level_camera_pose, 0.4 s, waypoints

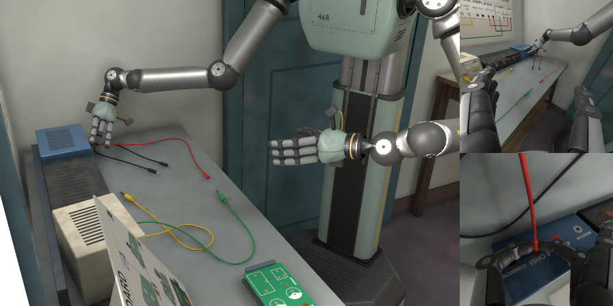R -435 649 1320, -29 78 -56, 45 -41 -80, 5, tips 0 -14 129, 23 101 130, 0 9 131, -23 96 135. L 146 484 1015, -84 17 52, 53 0 85, 126, tips 0 76 145, 23 -74 147, 0 -74 147, -23 -74 147. Base. Camera 691, 0 45 89, 100 0 0
R391662580471578444545459420005t500500500i500500500m500500500r500500500 L536621504416517552553500585126t500500500i500500500m500500500r500500500 B500500500

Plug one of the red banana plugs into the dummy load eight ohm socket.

R390662580470578445543459420012t500495500i500501500m500504500r500504497 B499500500
